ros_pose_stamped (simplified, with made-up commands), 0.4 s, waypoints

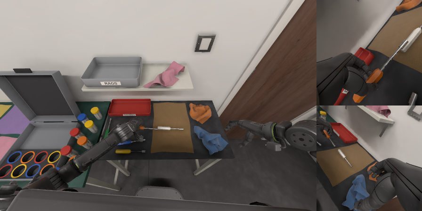R 355 -303 243, -10 21 -97, 92 39 -1, 64, tips 13 1 104, 18 78 105, 3 78 105, -10 78 102, -24 79 90. L 468 140 64, 14 0 -99, -96 22 -14, 16, tips 13 -26 105, 17 -55 105, 3 -53 106, -10 -51 102, -24 -50 92. Base. Camera 128 4 708, 63 4 -78, 6 -100 0
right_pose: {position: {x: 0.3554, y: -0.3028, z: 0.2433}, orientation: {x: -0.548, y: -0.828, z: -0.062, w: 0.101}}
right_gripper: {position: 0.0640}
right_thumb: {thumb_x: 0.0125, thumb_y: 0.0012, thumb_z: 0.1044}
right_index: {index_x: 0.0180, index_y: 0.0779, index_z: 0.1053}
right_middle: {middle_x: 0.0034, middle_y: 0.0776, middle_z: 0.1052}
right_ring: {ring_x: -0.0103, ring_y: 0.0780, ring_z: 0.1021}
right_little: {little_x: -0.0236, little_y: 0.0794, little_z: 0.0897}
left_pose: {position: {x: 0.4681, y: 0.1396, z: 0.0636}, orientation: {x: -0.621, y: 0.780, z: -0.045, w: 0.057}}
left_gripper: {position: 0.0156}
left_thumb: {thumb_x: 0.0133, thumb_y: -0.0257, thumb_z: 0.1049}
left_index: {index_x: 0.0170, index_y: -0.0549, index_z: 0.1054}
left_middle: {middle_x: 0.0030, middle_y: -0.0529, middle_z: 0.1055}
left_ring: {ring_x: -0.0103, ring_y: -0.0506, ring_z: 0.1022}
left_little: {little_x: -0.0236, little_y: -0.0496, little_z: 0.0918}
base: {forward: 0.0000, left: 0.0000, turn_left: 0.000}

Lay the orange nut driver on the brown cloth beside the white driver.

right_pose: {position: {x: 0.3554, y: -0.3035, z: 0.2431}, orientation: {x: -0.548, y: -0.828, z: -0.063, w: 0.101}}
right_gripper: {position: 0.0642}
right_thumb: {thumb_x: 0.0126, thumb_y: 0.0010, thumb_z: 0.1044}
right_index: {index_x: 0.0179, index_y: 0.0778, index_z: 0.1053}
right_middle: {middle_x: 0.0035, middle_y: 0.0781, middle_z: 0.1054}
right_ring: {ring_x: -0.0104, ring_y: 0.0785, ring_z: 0.1022}
left_pose: {position: {x: 0.4681, y: 0.0162, z: 0.0635}, orientation: {x: -0.621, y: 0.762, z: -0.115, w: 0.145}}
left_gripper: {position: 0.0009}
left_thumb: {thumb_x: 0.0135, thumb_y: -0.0446, thumb_z: 0.0982}
left_index: {index_x: 0.0168, index_y: -0.0435, index_z: 0.1018}
left_middle: {middle_x: 0.0039, middle_y: -0.0466, middle_z: 0.1027}
left_ring: {ring_x: -0.0107, ring_y: -0.0480, ring_z: 0.1015}
left_little: {little_x: -0.0235, little_y: -0.0504, little_z: 0.0918}
base: {forward: -0.0001, left: 0.0000, turn_left: 0.000}
